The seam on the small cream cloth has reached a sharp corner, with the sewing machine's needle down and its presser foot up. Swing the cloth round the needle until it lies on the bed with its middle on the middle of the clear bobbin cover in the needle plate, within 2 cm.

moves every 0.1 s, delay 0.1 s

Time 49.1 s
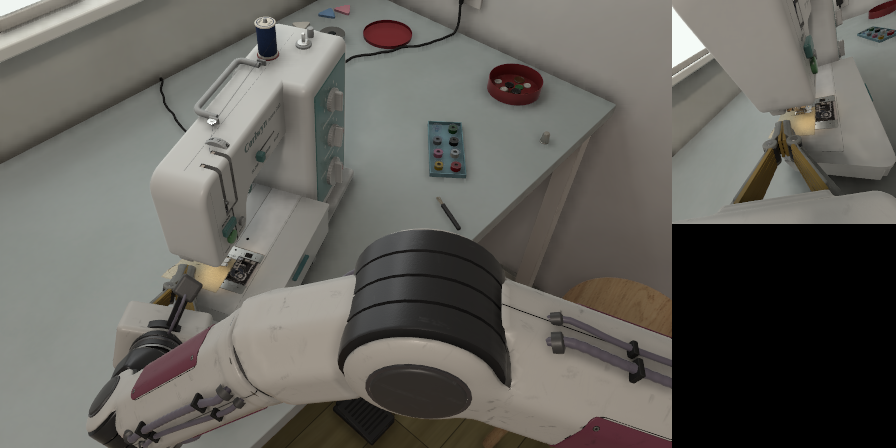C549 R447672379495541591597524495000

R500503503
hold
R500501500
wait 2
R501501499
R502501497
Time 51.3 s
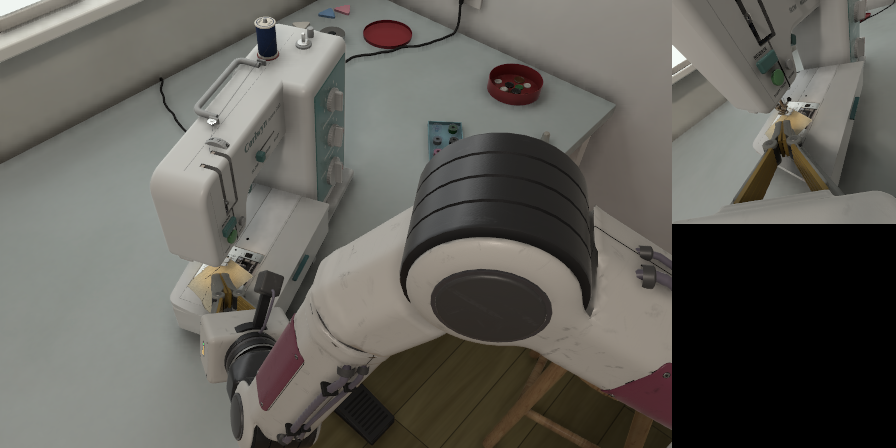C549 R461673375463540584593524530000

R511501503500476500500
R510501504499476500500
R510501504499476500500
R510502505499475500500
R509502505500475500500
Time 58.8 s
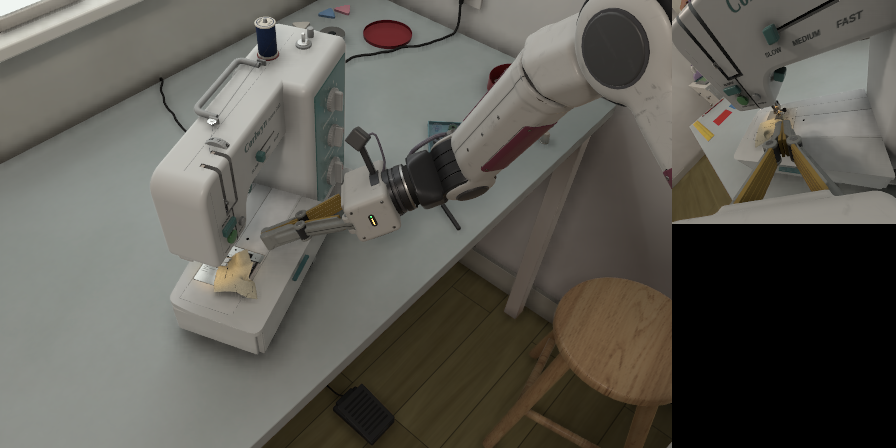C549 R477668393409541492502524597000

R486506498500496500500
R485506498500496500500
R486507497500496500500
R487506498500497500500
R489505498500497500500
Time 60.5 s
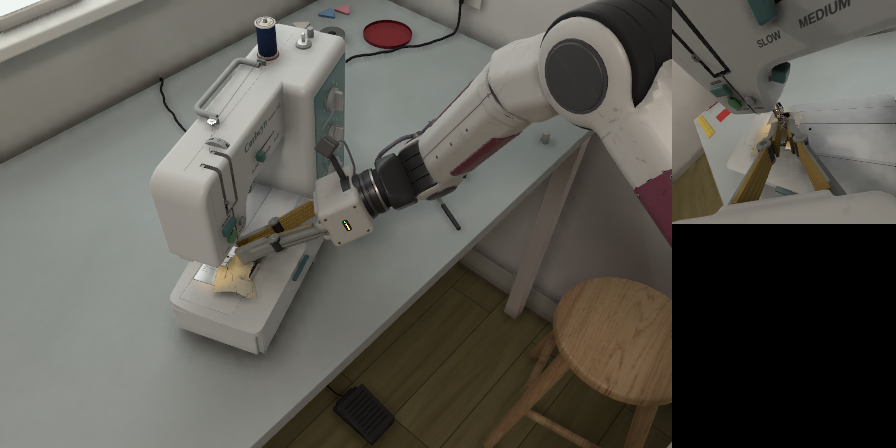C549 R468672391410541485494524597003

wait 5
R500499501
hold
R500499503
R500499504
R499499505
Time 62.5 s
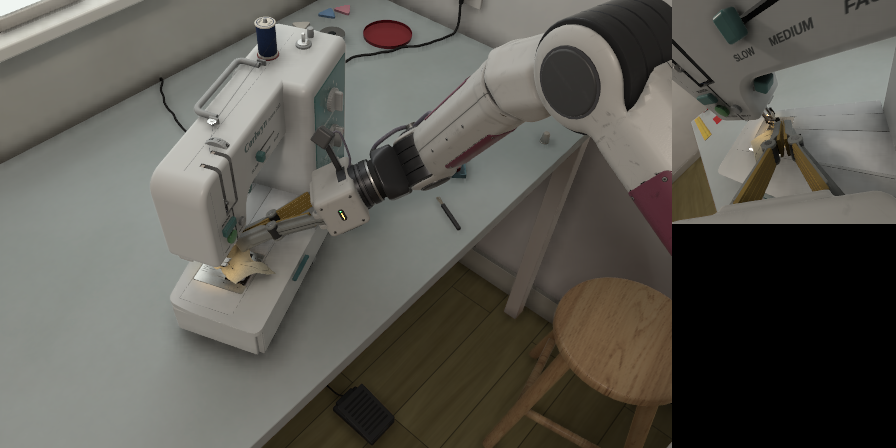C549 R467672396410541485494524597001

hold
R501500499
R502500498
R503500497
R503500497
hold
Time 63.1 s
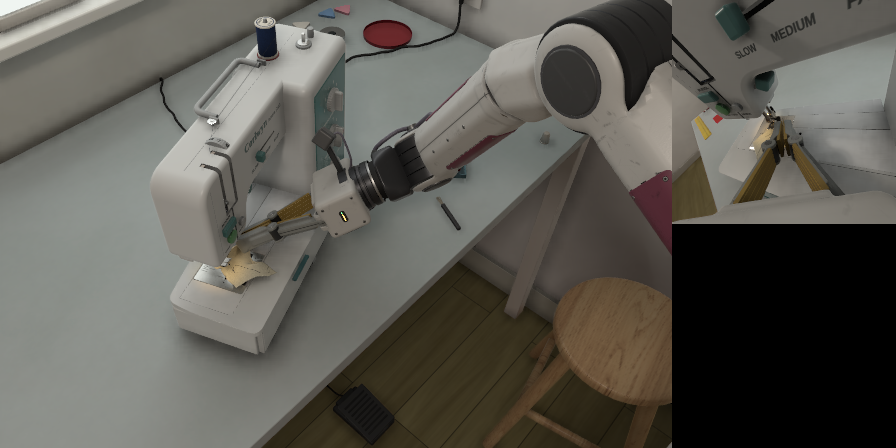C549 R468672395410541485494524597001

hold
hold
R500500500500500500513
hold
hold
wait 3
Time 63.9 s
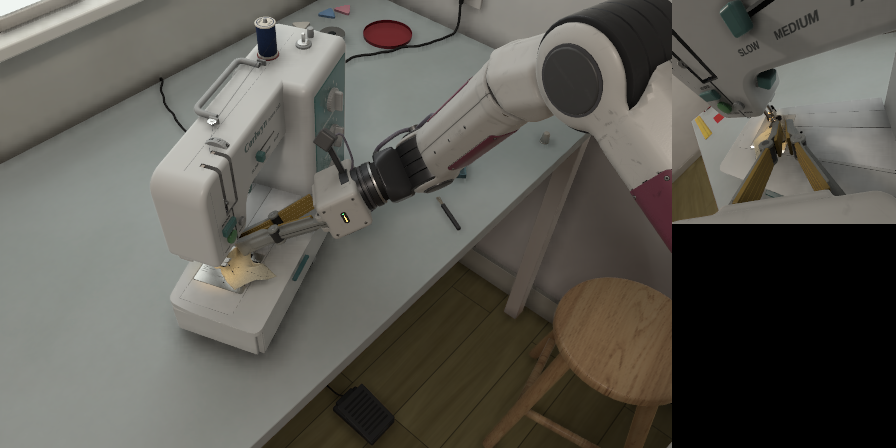C549 R468672395410541485494524597015

hold
R501499500
R503498500
R508495500
R513493501
R519490501
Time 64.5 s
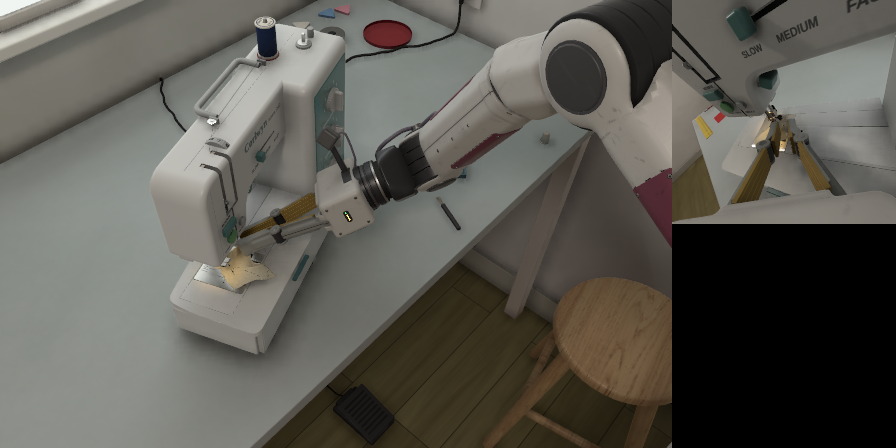C549 R469671395410541485494524597014

R524488502
R527485502
R527485502
R523487502
R517490501
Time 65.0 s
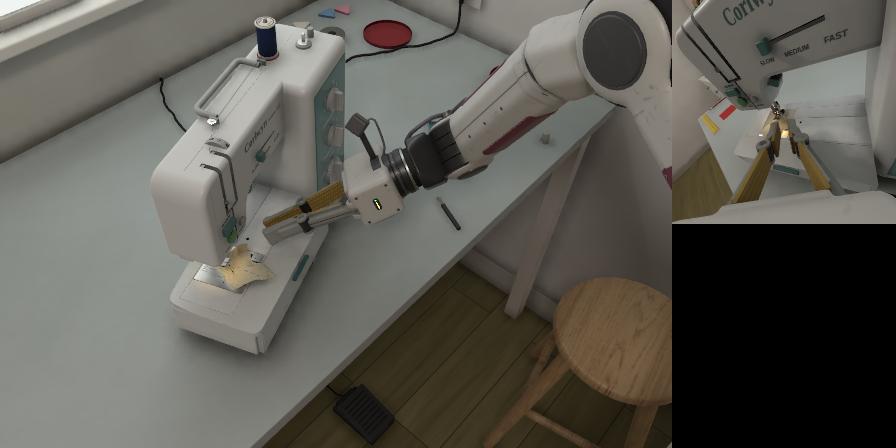C549 R479666396410541485495524597014

R510494501
R505497500
hold
hold
hold
R508496492500500500540
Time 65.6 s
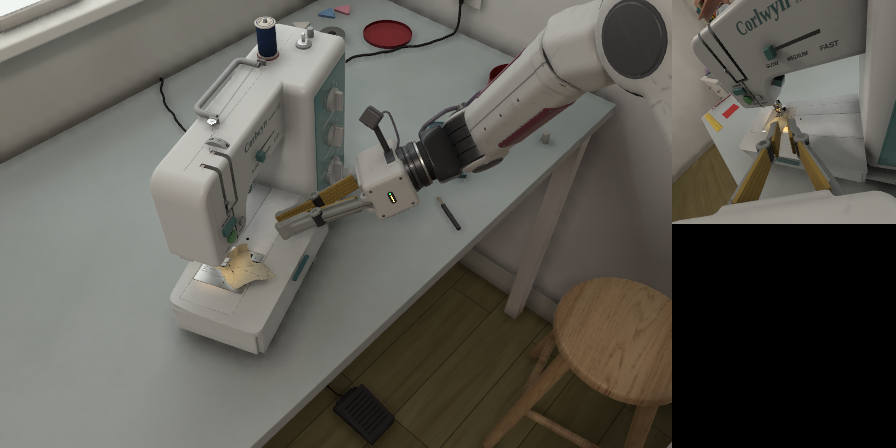C549 R483664396410541485494524597014

R517491482500500500540
R528486472500500500540
R533483466500500500540
R531483467500500500540
R526486472500500500540
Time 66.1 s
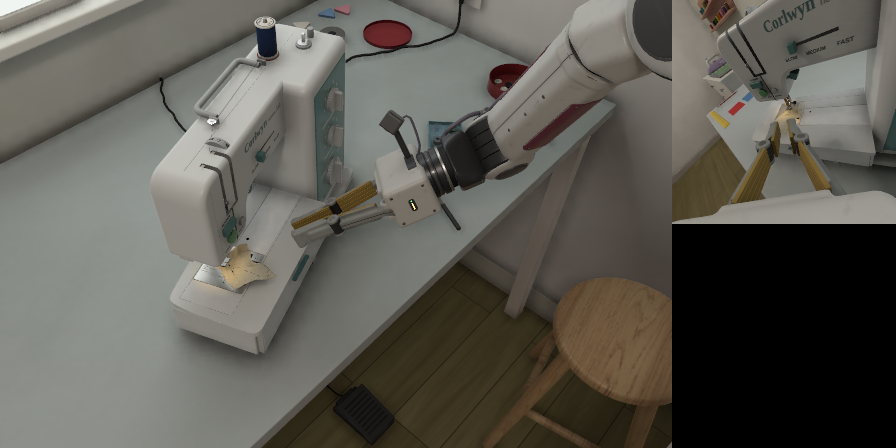C549 R490660388410541485495524597021

R516491482500499500540
R508496491500499500540
R502499497500499500540
R501499499500499500540
R500500500500500500540
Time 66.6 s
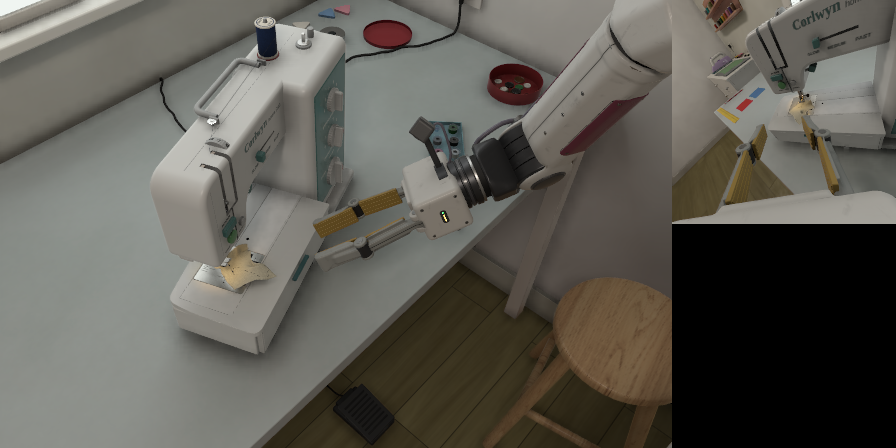C549 R497657381410541485495523597072

R500500500500500500540
R500500500500500500535
R500500500
hold
hold
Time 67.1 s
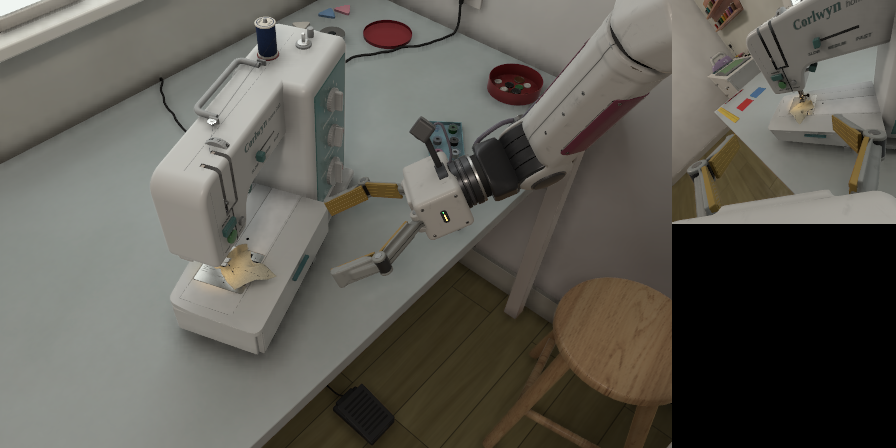C549 R497657381410541485494523597144

hold
hold
hold
hold
hold
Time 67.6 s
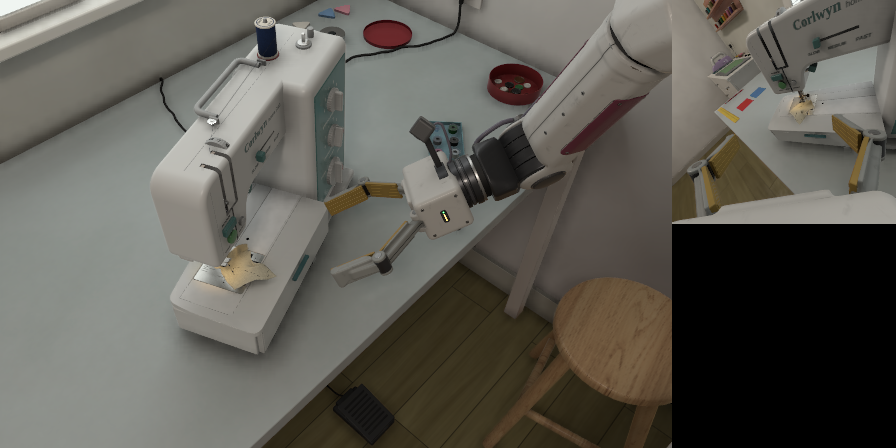C549 R497657381410541485494523597144

hold
hold
hold
hold
hold
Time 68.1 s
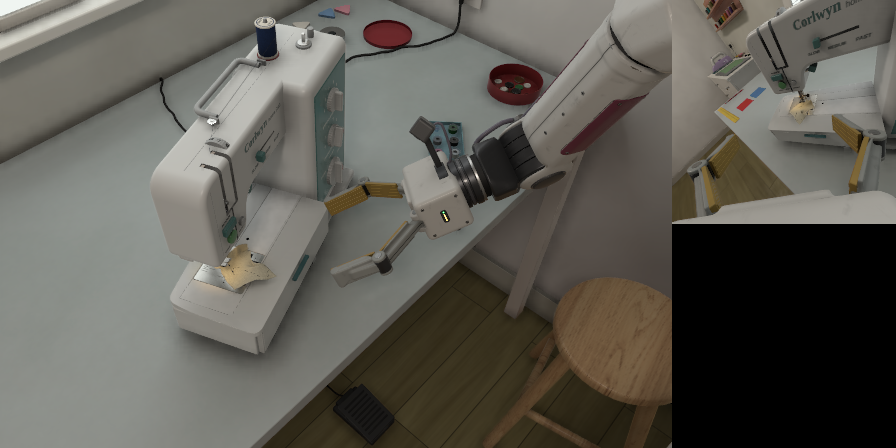C549 R497657381410541485494523597144

done
